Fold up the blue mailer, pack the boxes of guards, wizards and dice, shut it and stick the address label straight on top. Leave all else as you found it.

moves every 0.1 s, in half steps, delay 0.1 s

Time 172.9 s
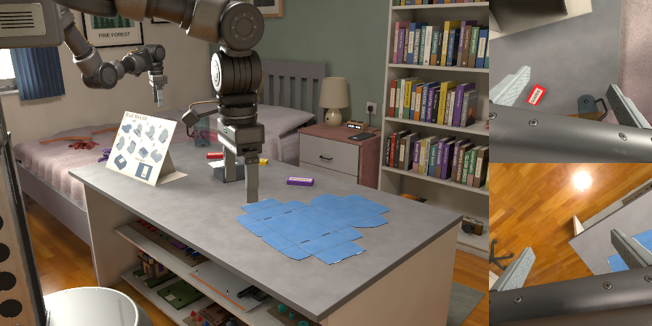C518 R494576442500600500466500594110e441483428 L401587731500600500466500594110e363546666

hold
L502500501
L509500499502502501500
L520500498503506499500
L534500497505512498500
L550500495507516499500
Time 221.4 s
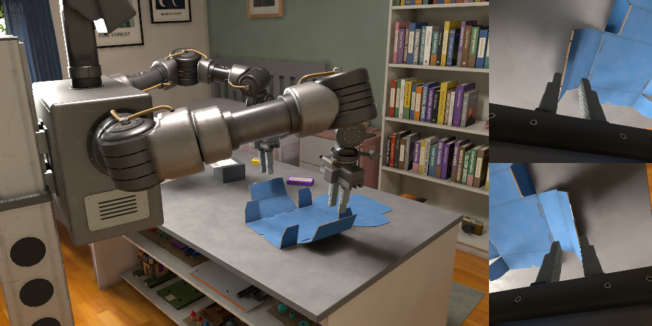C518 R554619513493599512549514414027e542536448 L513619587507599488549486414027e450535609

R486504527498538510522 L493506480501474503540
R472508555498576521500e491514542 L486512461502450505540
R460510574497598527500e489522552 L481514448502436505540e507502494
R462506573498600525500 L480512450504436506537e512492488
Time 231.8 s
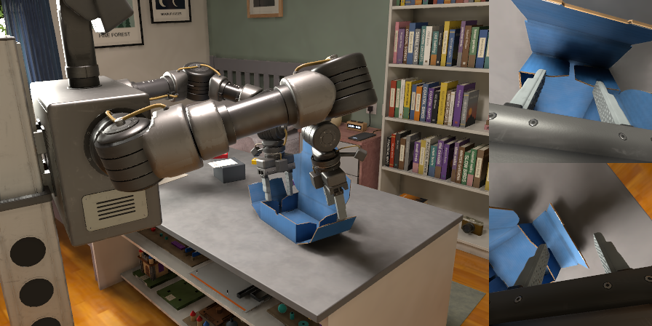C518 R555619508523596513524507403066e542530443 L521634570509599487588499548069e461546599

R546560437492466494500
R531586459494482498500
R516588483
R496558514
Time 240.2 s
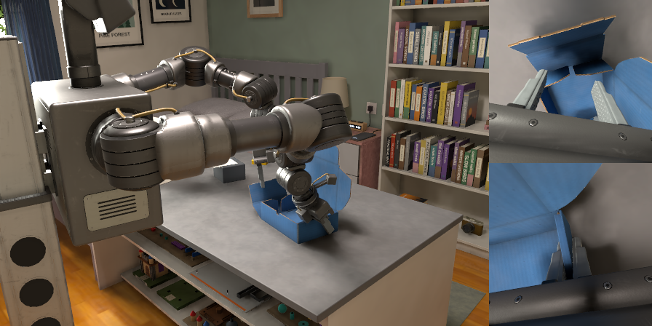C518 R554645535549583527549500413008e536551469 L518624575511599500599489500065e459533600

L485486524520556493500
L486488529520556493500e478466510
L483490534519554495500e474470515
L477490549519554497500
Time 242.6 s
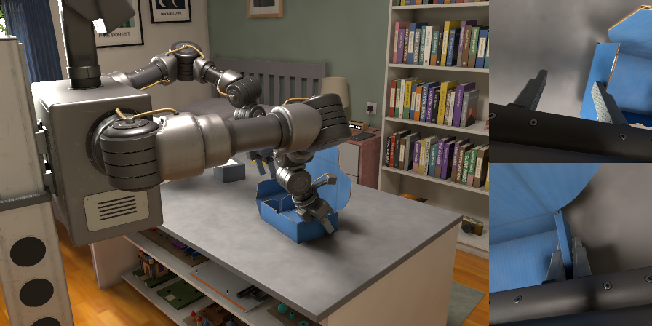C518 R554645535549583527548500412008e536551469 L514623586525596514548500412065e452530606

L527514453
L526522455
L524528458
L522536464
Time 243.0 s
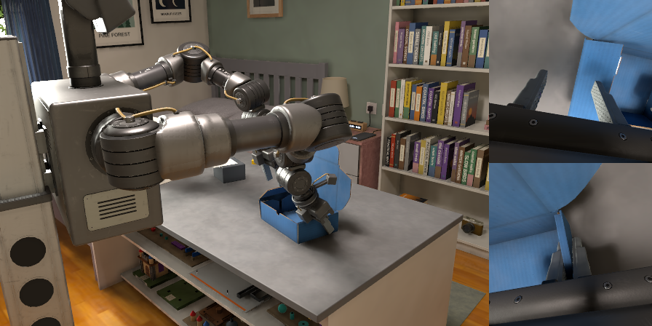C518 R554645535549583527548500412008e536551469 L520625576525596514548500412065e459531599

L521544470501500498500
L521548481502500496500
L525550493503500493500
L524550510507500490500
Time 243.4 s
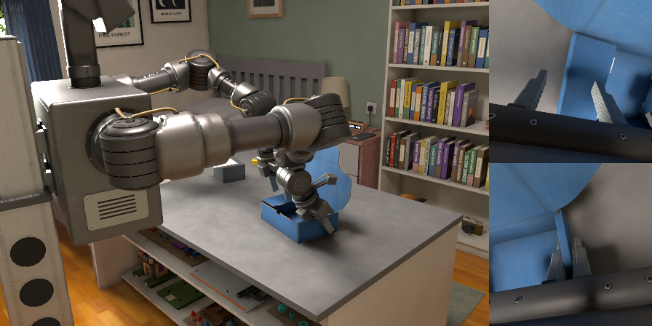C518 R554645535549583527548500412008e536551469 L524632570526596514548500412065e464537594

L519550526507500488500
L513546536507500488500
L510540539507500488500
L506524531
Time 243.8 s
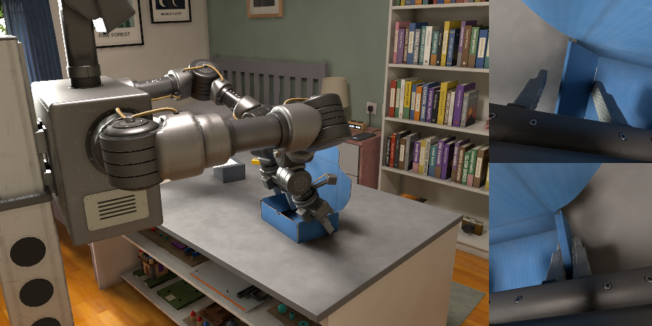C518 R554645535549583527548500412008e536551469 L528642573533593517548500412066e465545594

hold
L502502505
hold
hold
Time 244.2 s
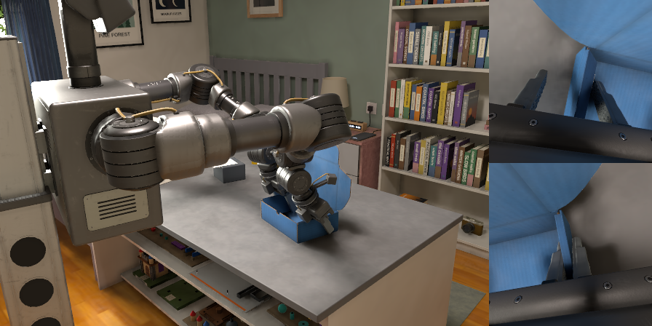C518 R554645535549583527547501412008e536551469 L529645576536591519548500412065e464547596

L510502502505500493460
L519502502507500488460
L518504499507498490460
L510506498502498494500
L503504499501500498460
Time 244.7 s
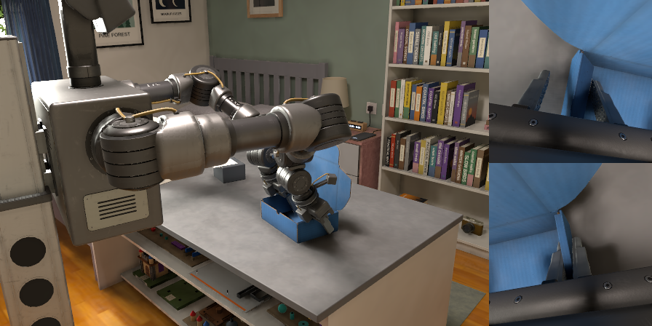C518 R554645535549583527547501412008e536551469 L531645576541589522548500412051e465549595

L501502503500500500463
hold
hold
L502498496497502497500
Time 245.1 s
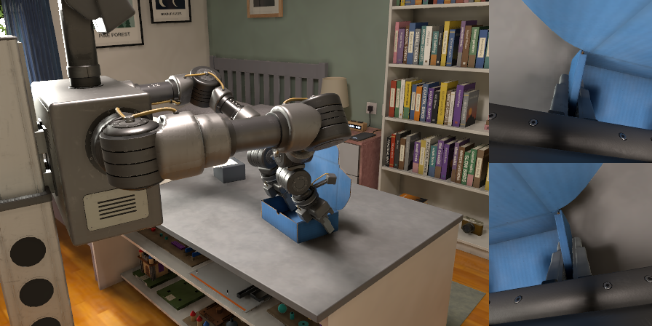C518 R554645535549583527547500412008e536551469 L531646576541589522548500412008e465549594

L502496496492506494500
L502496496488508493500
hold
L502496494495502496500
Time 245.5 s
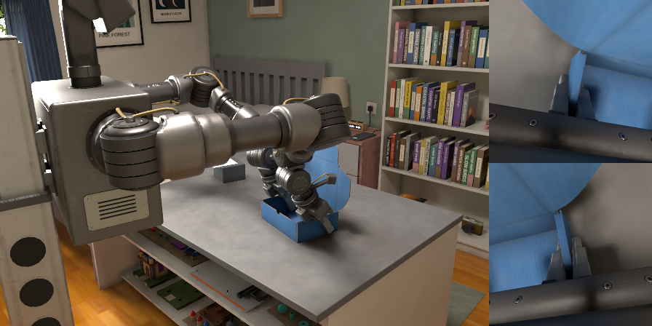C518 R554645535549583527547501412008e536551469 L531646576541589521547499412008e465549595

L502496494502498501500
L502496494502498501500
hold
hold
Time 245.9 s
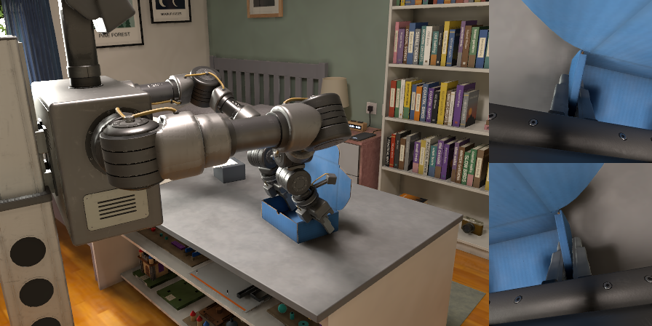C518 R554645535549583527547500412008e536551469 L531646576540589523548501412007e466549594

L501498498505500487507
L500498500509500478500
L503504499510500476500
L503510499510502482507
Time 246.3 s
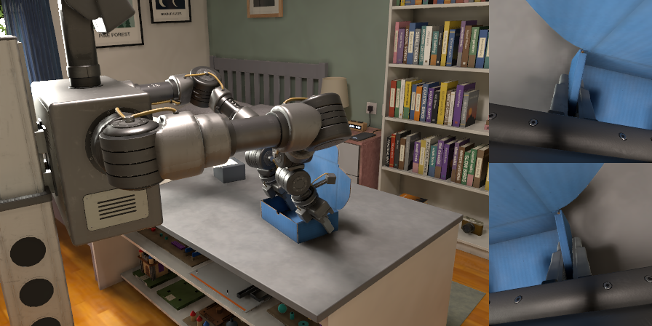C518 R554645535550582528548500412008e536551469 L531645576544586525549500413008e465550595

L504516500509502484500
L503522499510502482500
L503532499510502482500
L503542499
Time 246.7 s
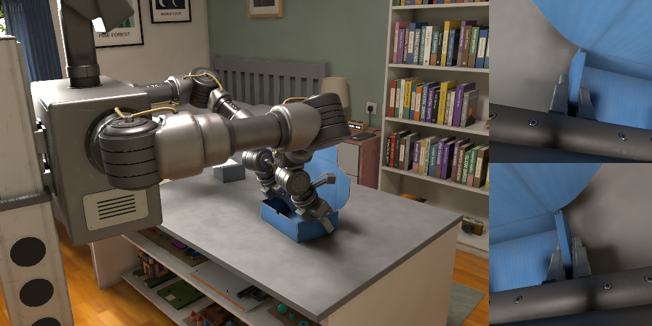C518 R554645535550582528548500412008e536551469 L531645576548584527549500413008e465550595

L503544499509502484500
hold
hold
R507504503502500496500 L507520503507504490500
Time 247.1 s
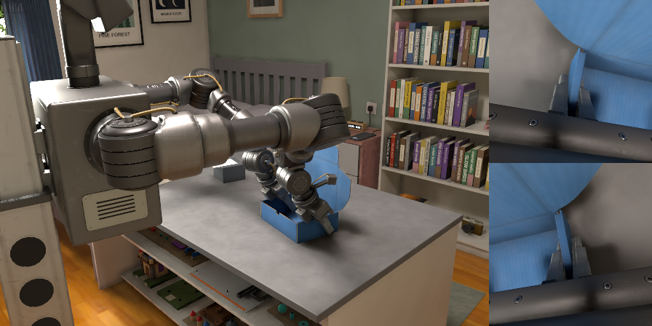C518 R554645535549583526548500412008e536551469 L532646576548584526548500412008e465551595

R507500503502504496500 L513502505502506494500
R492500492502512496500 L509496499502514494500
R470502479501516498500 L496498490503518493500
R452504469500518500500 L480500481502520494500
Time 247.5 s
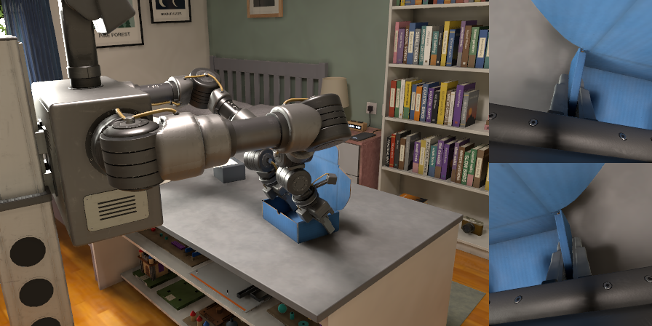C518 R554645534550583525545500411008e536551469 L533646576548584524545500411008e464550596

R447504467500518500500 L477500477502520494500
R449506467497520501500 L479502478502522496500e489490515
R447506467497518501500 L477502477502522496500e489492515
R446506468499518502500e475492537 L478502475502520496500
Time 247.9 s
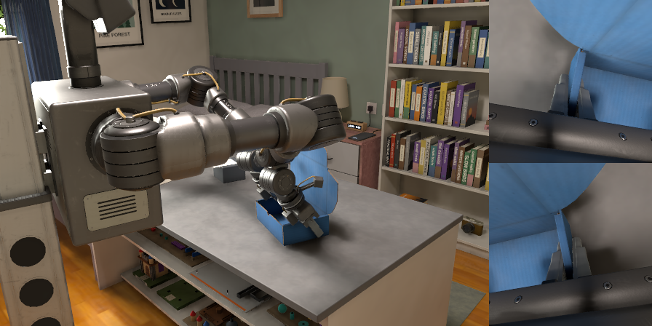C518 R545645528554582519533500406008e534552473 L529645572552583519534500406008e462549599

R446506468500518500500e469482548 L478502475502520496500
R448506469500518500500e465478552 L479502474500522496500
R446506468500518500500e461480551 L479502474500520496500e481516524
R446506468499518502500e458480552 L479502472500520496500e476526527
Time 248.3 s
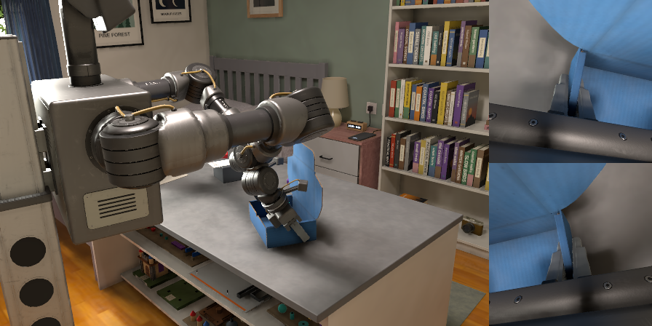C518 R534645522556582512521500402008e529549481 L524645568554583512522500402008e460547601

R448504469498518499500e453480554 L479500472501520494500e476526527
R447504471498518499500e451482553 L479502474500520496500e481516518
R451504473500518500500e451484549 L481502474500520496500e487508516
R467504480500512500500e467492532 L486502481500514496500
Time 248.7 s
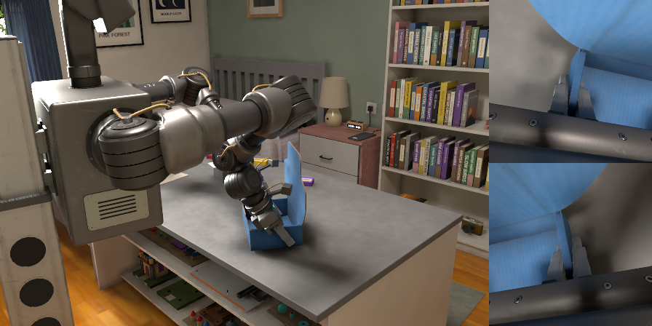C518 R524645516556582505508500400008e520545491 L520645563555584505509500400008e457550605

Re486498513
hold
hold
R500462500e482450507 L501500498501502498540
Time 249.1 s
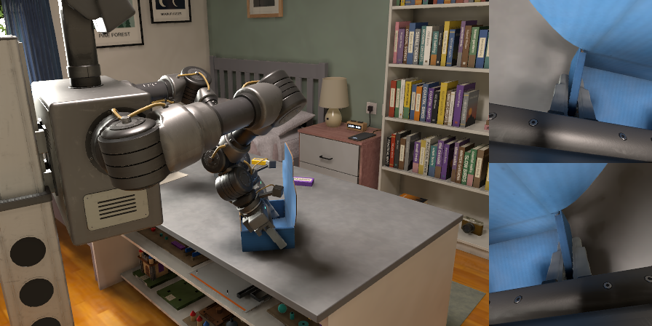C518 R520645514556583502503500400008e516543495 L518645561555584502504500400008e456550606

R496418498e482404497 L500500500501500498500
R486388498502492505500e494380473
R463390495510482517500e519384441 L498500504
R427398482509462534500 L503466503
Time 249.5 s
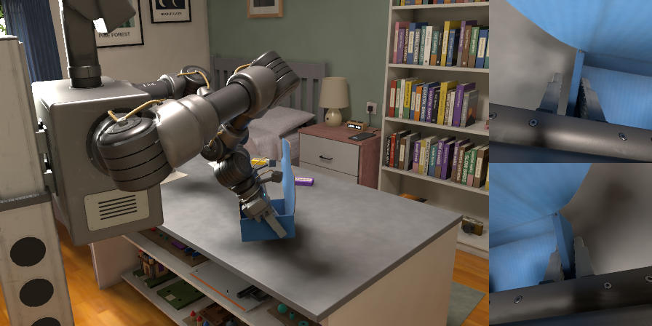C518 R519633513556583496503493400015e512530496 L518644560555584501503499400033e456549606

R393422470505446550500 L505430509
R376434458500434556500 L503406528507494499500
R378444455498434556500 L496406546508490501500e480414502
R411460464501450539500 L484418582510480507500
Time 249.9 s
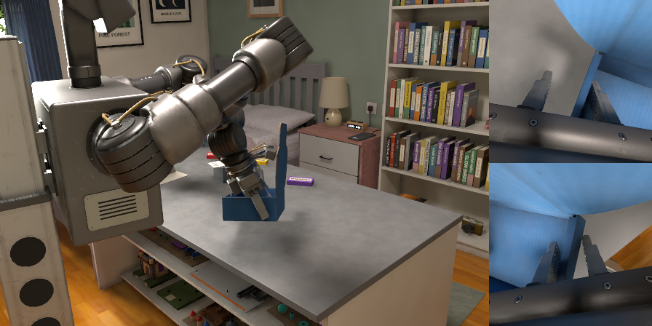C518 R504619509533594503528493404035e519514482 L515630556555583496499495400053e453539608

R497488501500500500500 L500500500500500500500
L518538493501500494497
hold
hold
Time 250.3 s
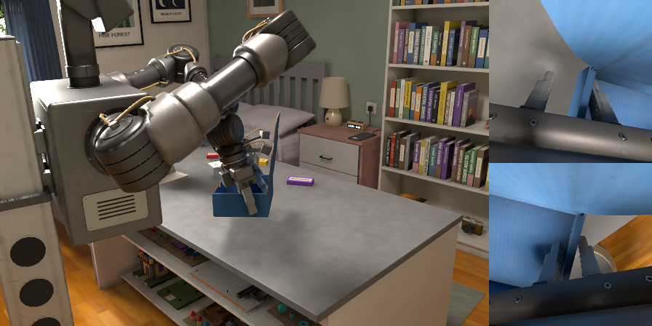C518 R500616507527596497531488406022e518512480 L512623555552585490494492401048e449535610

hold
R492494503514502504500 L501502498501496494500
R492496508514518504500 L496502498499498491500
R493496506512528503500 L494500493498500490500
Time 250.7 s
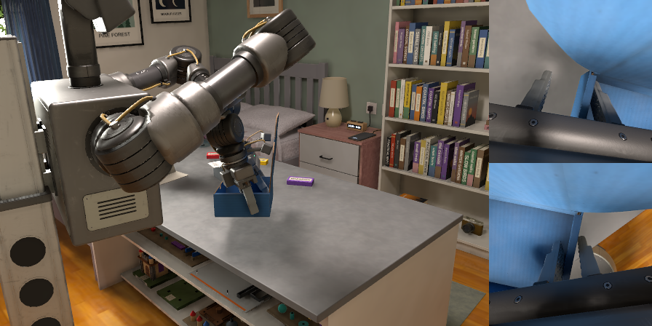C518 R500616507528596497529488405022e518511481 L513623555552585492496493400054e450534609

R495500507511530505500 L493496491498500488500
R509522515515528506500 L502496501500496489500
R527548524519522506500 L512498514505492489500
R539564532521506507500e545568480 L526500522508488492500
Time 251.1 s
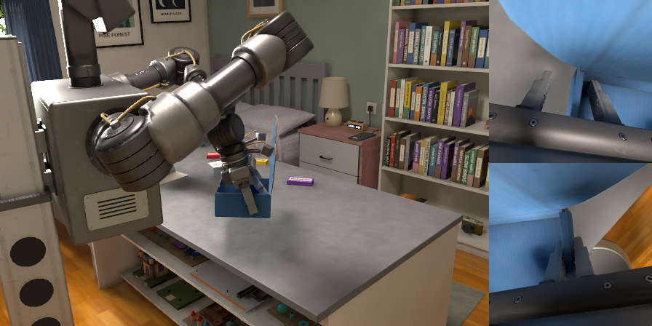C518 R501618507528596492505491401010e518514482 L510622554556582490494493400054e448535611

R544570530517494505500e544570479 L528500525510486498500
R545574526516488503500e539568480 L527498523511486500500
R540576524514488502500e534564482 L524500521509488499500
R528566516510490502500e525556487 L516502513507492499500
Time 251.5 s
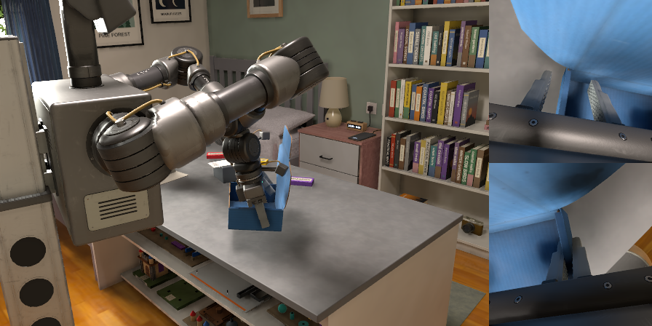C518 R509631514525597502504501400008e526526479 L516622559558581500502498400054e451534608

R515550511 L509502508
R505536504503498499500 L503502503502498501500
R499530502 L499502502
R498518499
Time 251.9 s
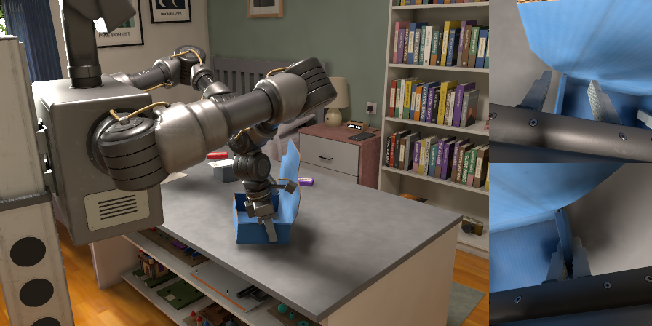C518 R513642516524597507508505400008e529535478 L518623561558581505506501400054e454533606

R500508500
hold
hold
R500504500500500500537 L478474536501494498511e470472520
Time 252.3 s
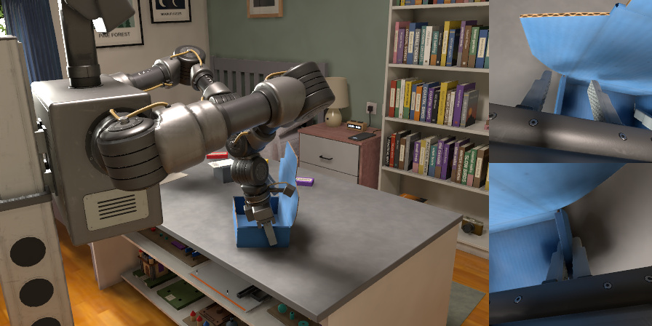C518 R513644516526596508509506401008e529537479 L518623561558581505506502400054e454533605

R500502500502502496500 L455448574503490499500e434448543
R500502500501502487500 L439430598504486500500
R498498499502502481500 L438430595504486502500
R499490497502502475500 L438430595504486500500
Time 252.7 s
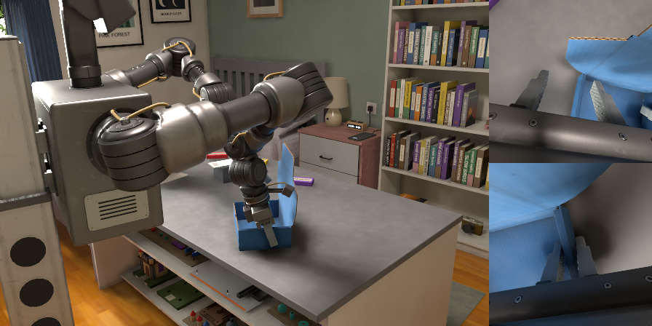C518 R513644516530595508508506400025e527537482 L511615573558581509512503401065e443526612

R497476497502502475500 L440430596503486499500
R486442496502500481500 L440432596503484499500e388460537
R475408492501498494500 L440432596504484502500
R464400476498486506500e492404473 L438432595504486502500
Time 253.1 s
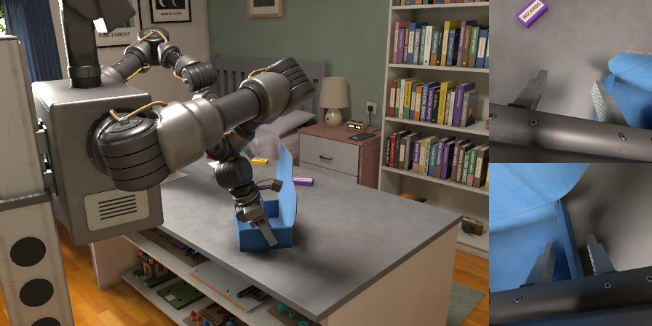C518 R512639516544589509508506400045e519534490 L498601592557580517522505402065e422518621

R459414459494472515500e515412443 L437434597504486500500
R455438446491458522500e538436421 L436442599504484500500
R454456439490450528500e556460400 L436448603504484500500
R454466435489446530500e561474391 L436452603504484500500
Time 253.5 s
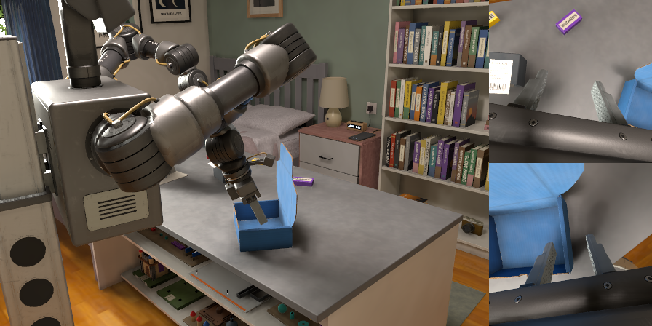C518 R504621509536593513524504403045e520517481 L486588611555580524531507405065e399515626

R455470437490448528500 L433458606504484500500
R470478459494464519500 L432464608504484500500
R486492483 L431470610504482500500
R496500498498498504500 L431472612506482501500e431530499
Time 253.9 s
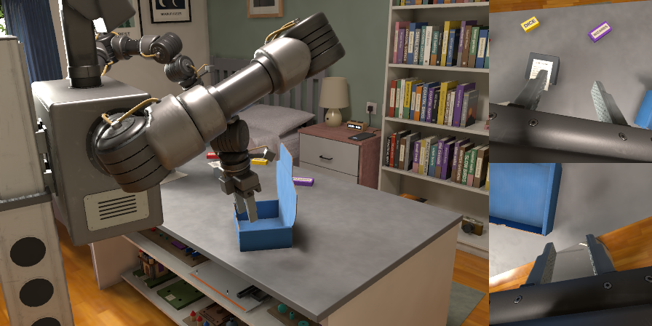C518 R496615498514598516553506415045e530513463 L472579632553579532541509409065e378520628

L431474612506482501500e436528497
L431474610506484501500
L435476603504484500500
L456484568
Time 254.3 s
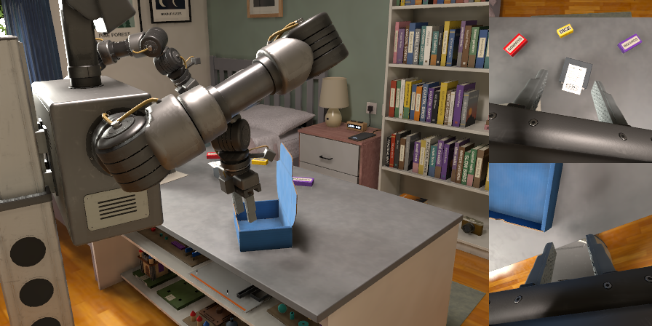C518 R496615498513598515554506416045e531513462 L458574654549578540551512415065e365527628

L483494530502494501500
L500496504
hold
hold
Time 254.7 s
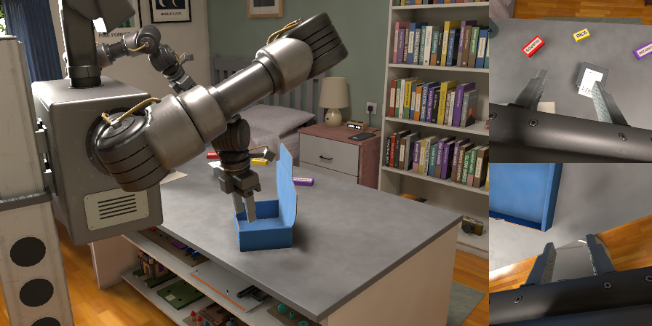C518 R496615498513598515554506416045e531513462 L453572663546577543555513418065e362530628

hold
hold
B500500496
B501500489
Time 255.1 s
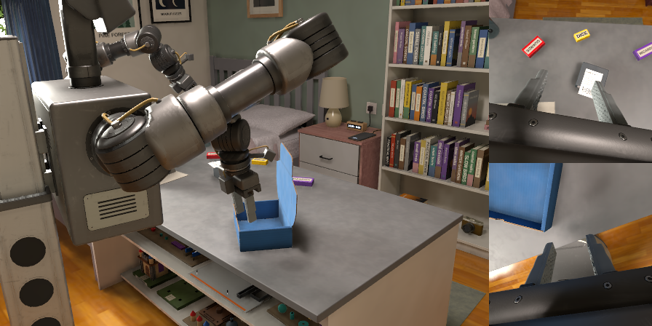C518 R496615498513598515554506416045e531513462 L453572663546577544556513418065e362530628

B501500480
B501500472
R501500498 L503500499 B502500465
B502500458
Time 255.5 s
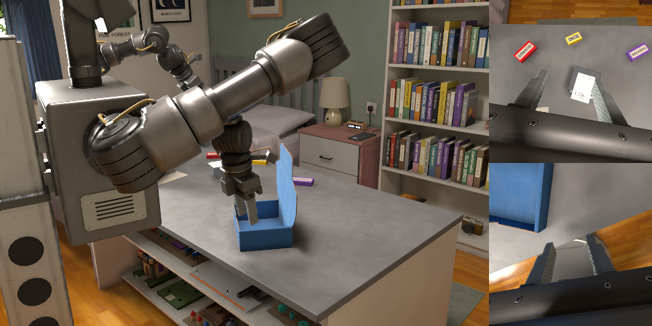C518 R497615493514598514549506413045e530513456 L463572661548577541551513415065e370530630

R501500498 L503500499 B503500452
R501500498 L503500499 B503500444
L503498497500502500500 B503500438
B503500433
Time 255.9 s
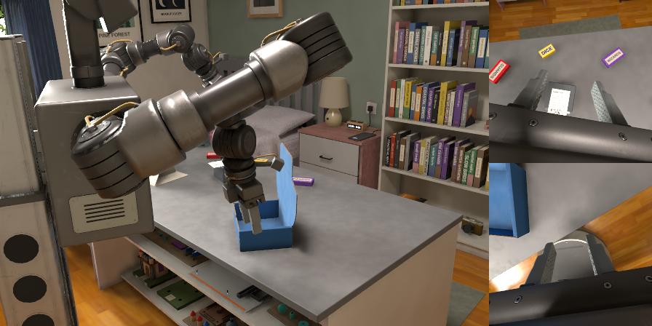C518 R500615480515598512537506407045e528513439 L489572651554577534539513409065e394529634

B504500429
B504500425
B504500421
R499500497 L501500498 B504500418
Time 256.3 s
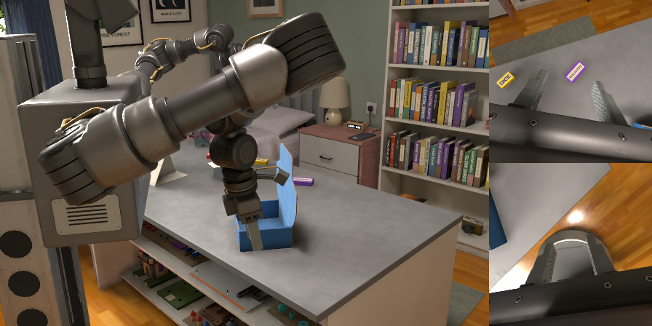C518 R500615461518598509517506402045e519513414 L526572630560577522518513403065e429529633

R499500497 B505500416
B505500415
B505500415
B504500415
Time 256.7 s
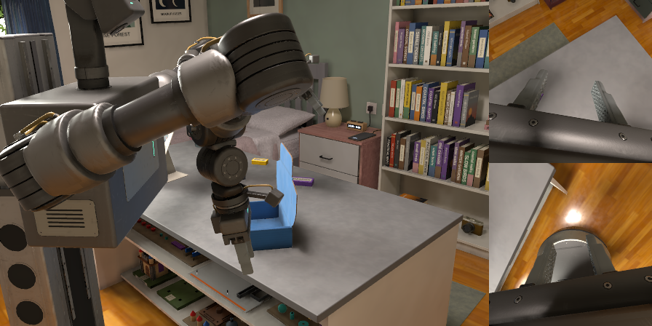C518 R496615438519598504492506400045e503513389 L562572596563577506494513401065e469529623

B504500415
B504500418
B505500421
B505500424
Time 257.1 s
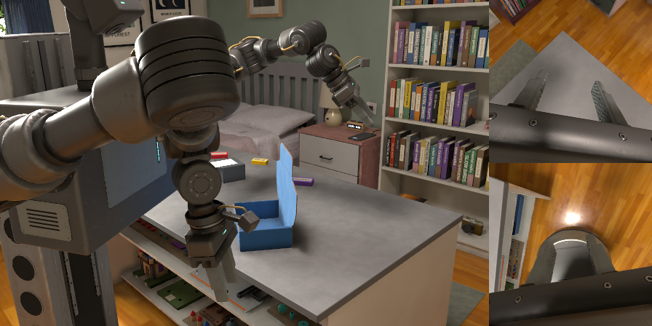C518 R486615417520598499468506405045e480513368 L589572554563577491470513406065e505529603

B504500428
B503500432
B503500437
L497498501 B503500444
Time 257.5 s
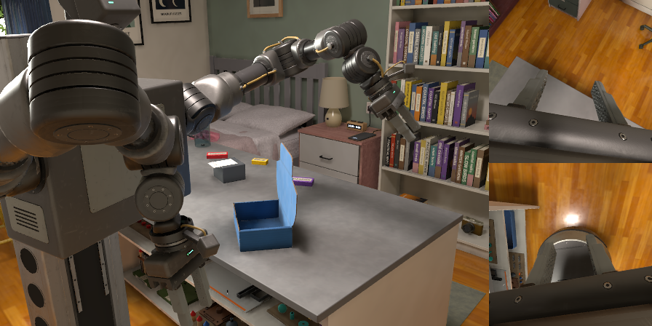C518 R473615402519598495448506415045e457513355 L604572513559577477450513414065e532529579

L499500502 B503500450
B503500456
L499500502 B502500464
R502500501 B502500471
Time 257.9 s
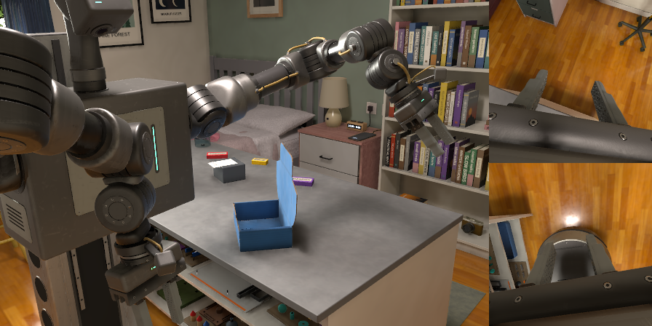C518 R463615393518598492436506423045e439513349 L608572483555577468438513423065e548529559

L500498504 B501500479
B501500487
L500500504500498500500 B500500495
B495500499
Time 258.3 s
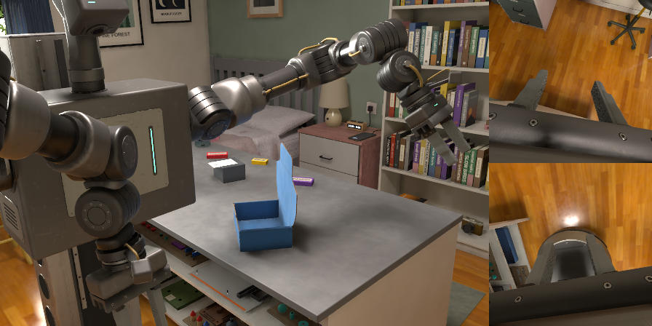C518 R458615389518598491431506428045e431514347 L609572470553577465433513427065e554530550

B485500500
R498498504 B473500501
B462500502
B453500503
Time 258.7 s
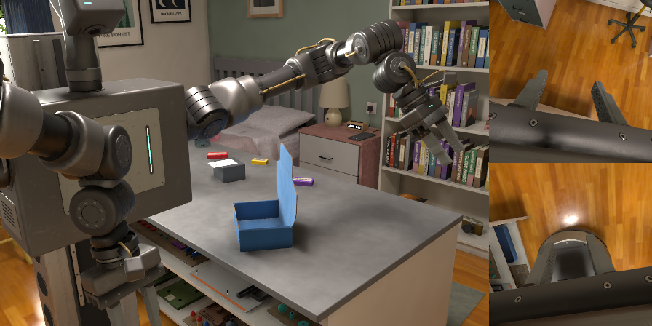C518 R454616393517598491430506428045e426514351 L605573473553577465433513427065e550530553

B445500503
B439500502
B434500501
B432500501
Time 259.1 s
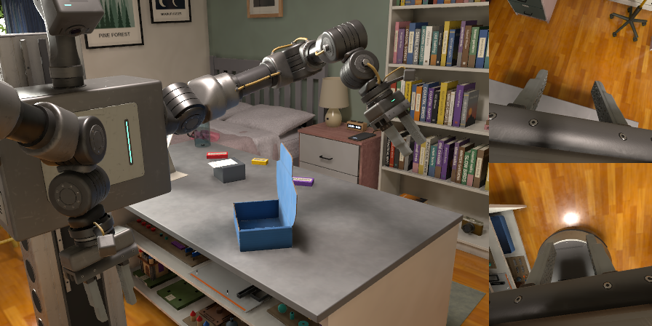C518 R439615410517598491431506428045e412513368 L590573490553577465433513427065e534530570

B433500501
B434500501
B437500501
B443500501
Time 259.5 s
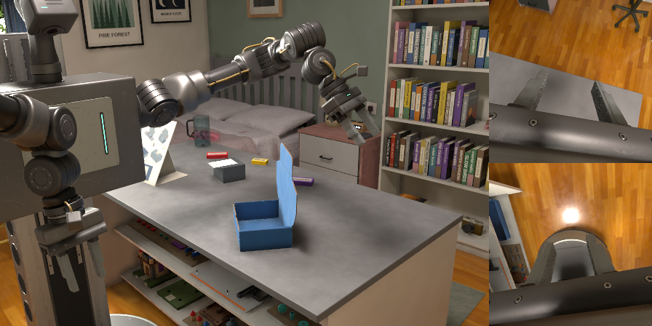C518 R419615432518598491431506428045e393513389 L570572512553577465433513427065e515530592

B450500500
B459500500
B469500500
B479500500
